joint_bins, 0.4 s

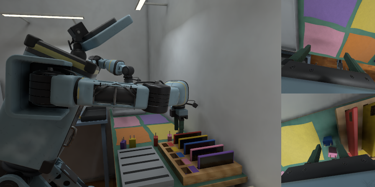R joints 108 9 -87 64 -98 88 -124, 592 -36 866, 0 0 -100, 0 -100 0, 48. L joints 5 115 20 125 107 -74 42, 387 373 983, 0 0 -100, 0 -100 0, 110. Torso joints 407. Base. Camera 242 -774 1176, 20 97 -13, 98 -20 -3

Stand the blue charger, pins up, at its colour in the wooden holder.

122 127 125 124 125 122 126 111 128 128 128 128 128 128 128 255 128 128 128 128
